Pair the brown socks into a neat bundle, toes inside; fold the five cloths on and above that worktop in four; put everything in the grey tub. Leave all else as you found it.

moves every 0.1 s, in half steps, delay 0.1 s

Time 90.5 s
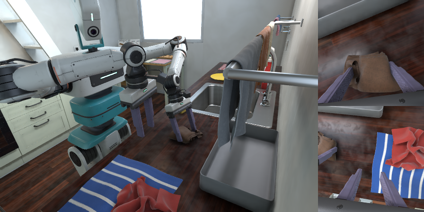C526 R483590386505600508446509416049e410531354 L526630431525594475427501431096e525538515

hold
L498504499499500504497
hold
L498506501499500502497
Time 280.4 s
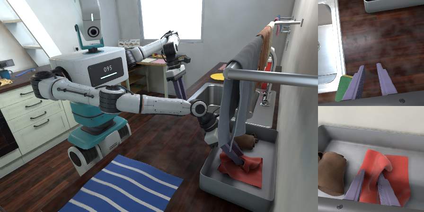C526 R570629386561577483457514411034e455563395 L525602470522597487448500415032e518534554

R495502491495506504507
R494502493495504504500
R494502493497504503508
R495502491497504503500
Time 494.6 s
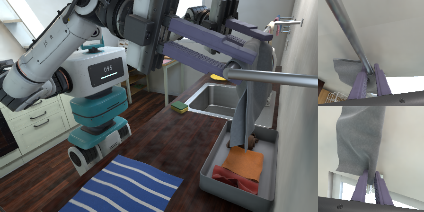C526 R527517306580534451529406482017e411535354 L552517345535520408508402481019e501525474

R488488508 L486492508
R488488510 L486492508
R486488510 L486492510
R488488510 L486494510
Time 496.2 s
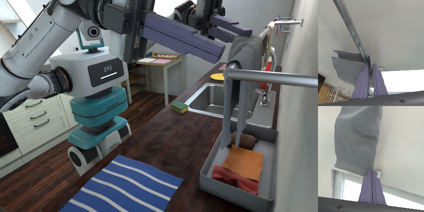C526 R519513311580534451529406482000e405534352 L544513350535520408507402482010e503515484

hold
L500502500500500500497
R500500500
hold
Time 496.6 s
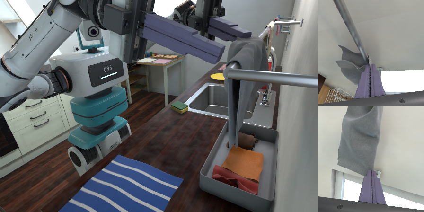C526 R519513311580534451529406482000e405534352 L544513351535520408507402481003e503515484

R500500500 L500498500500500500500
hold
L500500500500500500507
hold
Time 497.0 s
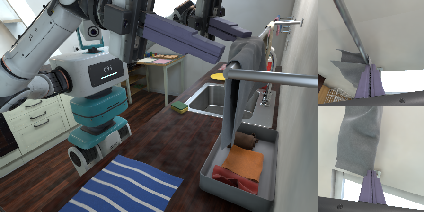C526 R519513311580534451529406482000e405534352 L544513351535520408507402481003e503515484

hold
hold
hold
hold
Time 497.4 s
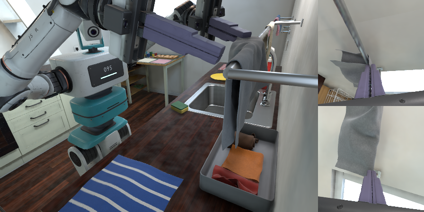C526 R519513311580534451529406482000e405534352 L544513351535520408507402482003e503515484

hold
hold
hold
hold
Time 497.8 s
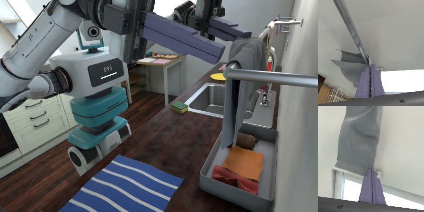C526 R519513311580534451529406482000e405534352 L544513351535520408507402482003e503515484

hold
hold
R500500500500500500533
hold
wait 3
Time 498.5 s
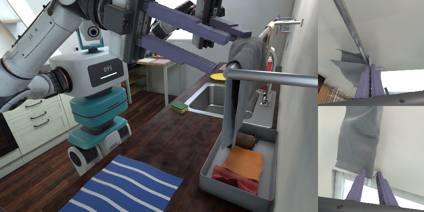C526 R519513311580534451529406482033e405534352 L544513351535520408507402482003e503515484

hold
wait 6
R502500506500506500500
R505502511498512499500
R508502514497518497500
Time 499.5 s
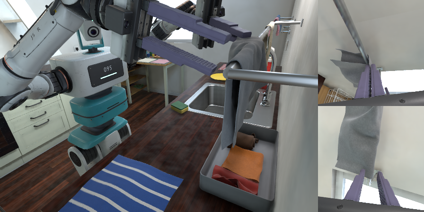C526 R519513312579534448528406481033e405534352 L544513350535520408507402482003e503515484

R508502512496524495500
R507502509495526495500
R506502507495526495500
R502504501496526495500
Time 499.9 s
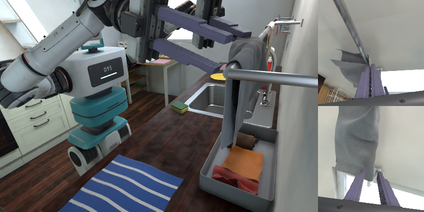C526 R521514314569529434521404480033e409533353 L544513351535520408507402482003e503515484

R503504495497524497500
R509506489498514499500
R516508483
R521512471
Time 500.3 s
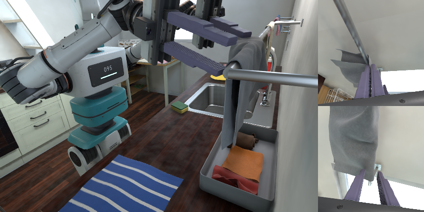C526 R523515313560526425516403480033e416532356 L544513351535520408507402482003e503515484

R524512466500500500500
R523510469
R517506479
R508502490
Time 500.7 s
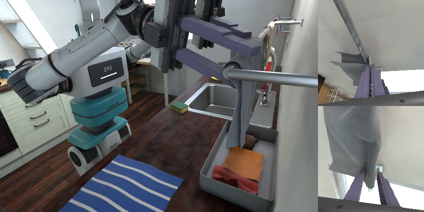C526 R528517306560526425516403480033e420533358 L544513351535520408507402482003e503515484

R501500496
hold
hold
hold
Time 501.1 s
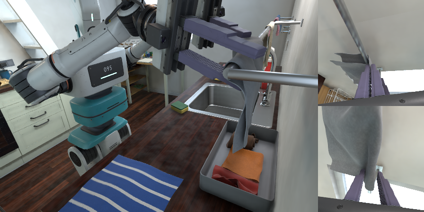C526 R528517305560526425516403480033e420533359 L544513351535520408507402482003e503515484

hold
hold
hold
R500500500500500500497
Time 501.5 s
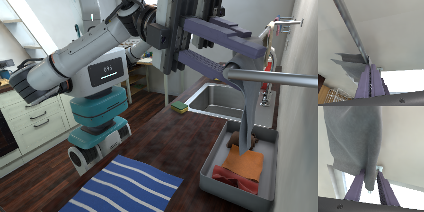C526 R528517305560526425516403480033e420533358 L544513351535520408507402482003e503515484

hold
hold
R500500500500500500497
hold
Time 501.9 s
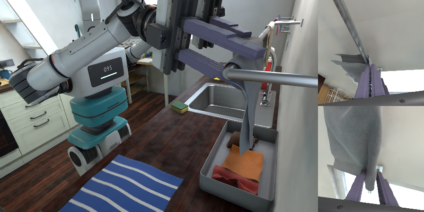C526 R528517305560526425516403480030e420533358 L544513351535520408507402482003e503515484

R500500500500500500497
hold
R500500500500500500497
hold
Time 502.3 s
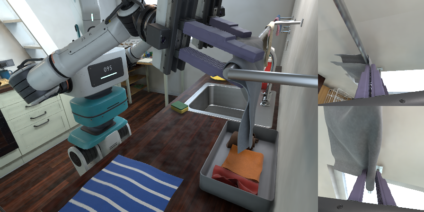C526 R528517305560526425516403480021e420533358 L544513351535520408507402482003e503515484

R500500500500500500497
hold
R500500500500500500497
hold
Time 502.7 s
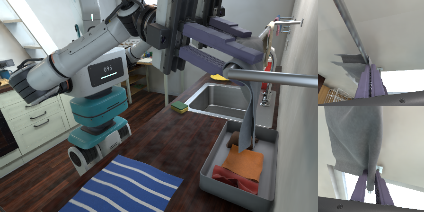C526 R528517306560526425516403480018e420533358 L544513351535520408507402482003e503515484

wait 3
R499500502
R497498503
R495498504
R493498504
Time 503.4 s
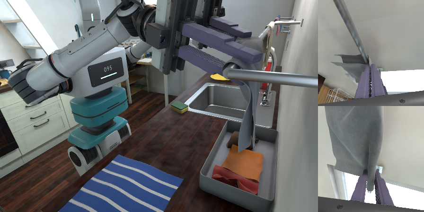C526 R528517306560526425517403481018e420533358 L544513350535520408507402482003e503515484

R491498505
R491498505
R491498505
R491498505
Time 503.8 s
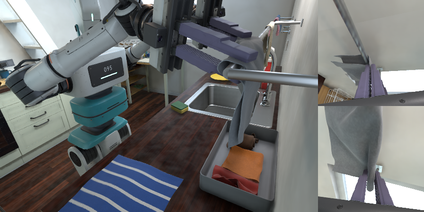C526 R527517306561525425517403481018e419533358 L544513350535520408507402482003e503515484

hold
hold
hold
hold
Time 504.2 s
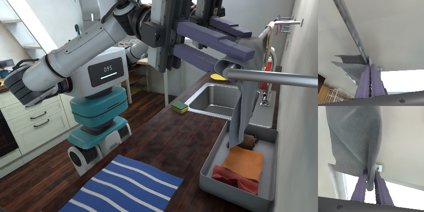C526 R526516307561525425516403481018e418533357 L544513351535520408507402482003e503515484

hold
hold
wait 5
R495498504
R493498504
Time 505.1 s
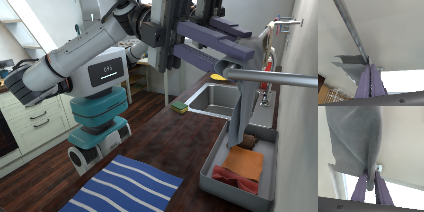C526 R526516307561525425517403481018e418533357 L544513350535520408507402482003e503515484

R491498505
R491498505
R491498505
R491498505
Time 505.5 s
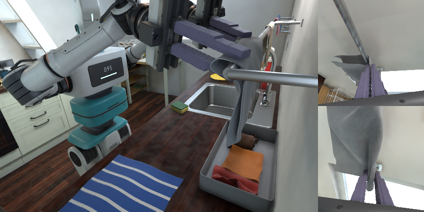C526 R525516308561525425516403481018e417533357 L544513350535520408507402482003e503515484

R491498505
R493498504
R495498504502500499497
R495496504e494492500
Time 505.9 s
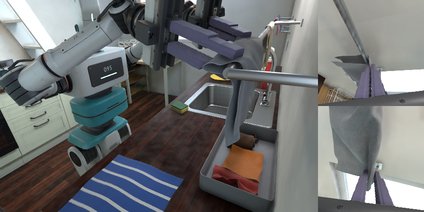C526 R523516309560526425516403480017e416533356 L544513351535520408507402482003e503515484

R495496504e494492500
R493496504
R493496504499500498497
R495496504
